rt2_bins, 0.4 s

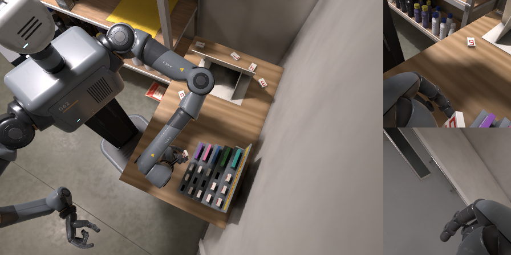R 421 -368 116, 87 44 -21, 47 -87 14, 23, tips 16 19 123, 26 74 125, 6 44 75, -13 40 67. L 450 118 139, 40 51 -76, 91 -15 38, 12, tips 15 -27 123, 25 -66 124, 6 -45 63, -14 -43 56. Base. Camera 614 0 1145, -21 22 -95, 72 69 0

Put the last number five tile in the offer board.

0 128 128 128 128 128 128 192 128 128 128 128 128 128 128 128 128 128 128 128 153 73 118 188 142 70 255 128 128 128 128 128 128 128 128 128 128 128 128 128 128 128
